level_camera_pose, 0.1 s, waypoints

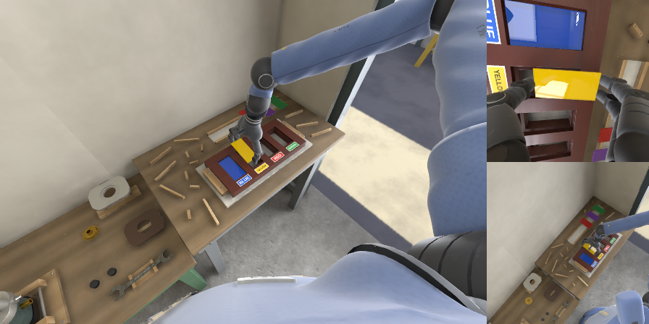R 1 681 578, -17 98 8, -63 -17 76, 114, tips 0 -71 177, 15 65 178, -15 65 178. Base. Head -13 53. Camera 744, 0 80 60, 100 0 0
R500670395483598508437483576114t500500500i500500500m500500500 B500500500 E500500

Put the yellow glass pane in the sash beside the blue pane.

R500671394489598513437483576100t500507500i500495500m500494500 E500499
